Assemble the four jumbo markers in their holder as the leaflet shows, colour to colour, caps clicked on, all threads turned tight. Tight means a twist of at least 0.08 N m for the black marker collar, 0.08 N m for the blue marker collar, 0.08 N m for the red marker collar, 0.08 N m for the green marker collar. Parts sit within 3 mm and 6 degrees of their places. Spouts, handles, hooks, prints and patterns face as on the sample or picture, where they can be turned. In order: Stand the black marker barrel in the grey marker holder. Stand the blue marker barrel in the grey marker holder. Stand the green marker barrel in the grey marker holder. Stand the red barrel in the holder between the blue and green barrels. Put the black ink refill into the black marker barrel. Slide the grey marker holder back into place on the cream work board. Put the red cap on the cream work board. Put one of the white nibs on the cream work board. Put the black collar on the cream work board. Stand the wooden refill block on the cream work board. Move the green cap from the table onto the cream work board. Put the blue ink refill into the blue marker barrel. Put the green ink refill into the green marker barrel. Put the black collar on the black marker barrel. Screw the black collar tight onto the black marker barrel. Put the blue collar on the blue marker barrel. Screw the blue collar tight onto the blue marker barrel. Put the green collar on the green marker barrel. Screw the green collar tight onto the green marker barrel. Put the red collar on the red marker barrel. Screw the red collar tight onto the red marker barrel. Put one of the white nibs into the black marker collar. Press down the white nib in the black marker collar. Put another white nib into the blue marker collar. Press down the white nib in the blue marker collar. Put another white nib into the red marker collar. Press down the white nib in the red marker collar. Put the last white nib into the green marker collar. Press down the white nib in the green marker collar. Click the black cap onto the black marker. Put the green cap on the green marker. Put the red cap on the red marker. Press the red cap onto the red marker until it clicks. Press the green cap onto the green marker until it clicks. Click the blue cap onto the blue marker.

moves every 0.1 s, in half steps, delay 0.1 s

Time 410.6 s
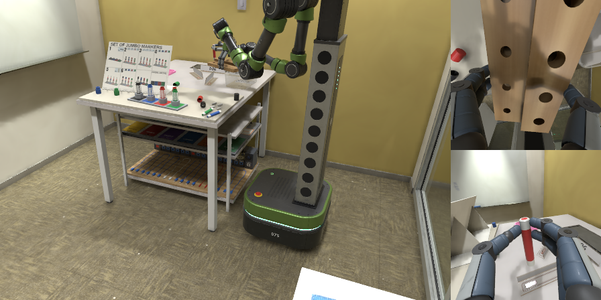C527 R484609838415500552552500585012t500485645i512514647m488515646e604623767 L506624782498600500573502569105t500562646i512441647m488441647e534610706

B509493505
B509493505
B509493505
B509494506
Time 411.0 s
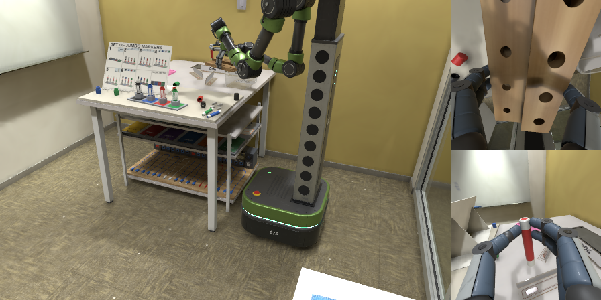C527 R479609841414500551551500586012t500485645i512514647m488515646e601623771 L502624784498600500572502570105t500562646i512441647m488441647e532610709

B509494506
B508494505
B508494505
B508494505
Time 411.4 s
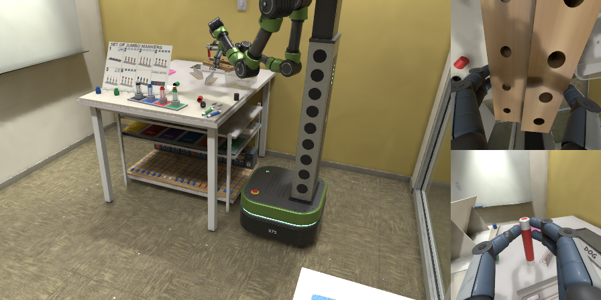C527 R475609843413500549549500587012t500485645i512514647m488515646e598623775 L499624787498600500571502571105t500562646i512441647m488441647e530610712

B507494504
B507495504
B506495504
B506496504
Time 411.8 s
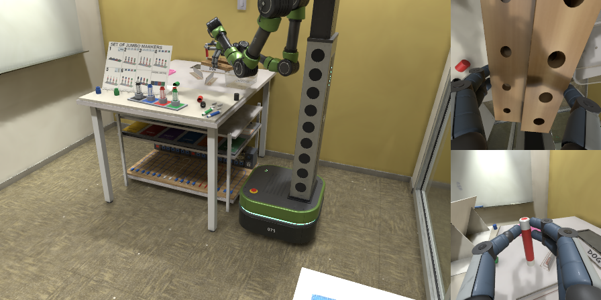C527 R472609845412500548548500588012t500485645i512514647m488515646e595623778 L496624789498600499570502572105t500562646i512441647m488441647e528610714

B505496503
B505497503
B504497502
B503498502
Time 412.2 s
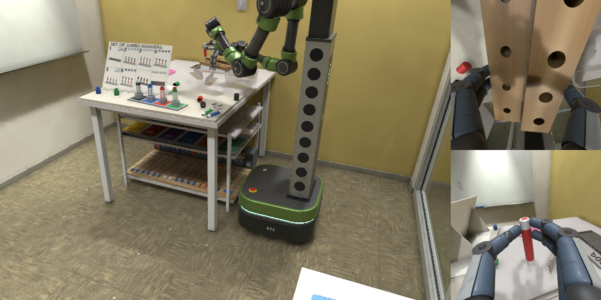C527 R469609846412500547547500588012t500485645i512514647m488515646e593623781 L494624790498600500569502572105t500562646i512441647m488441647e526610716

B502498502
B502498501
hold
hold
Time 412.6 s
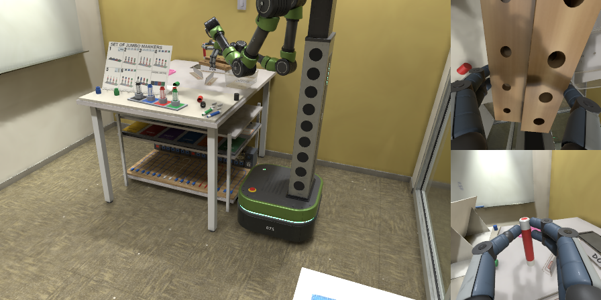C527 R468609846412500547547500588012t500485645i512514647m488515646e592623782 L493623791498600500569502573105t500562646i512441647m488441647e526610717

hold
hold
hold
hold
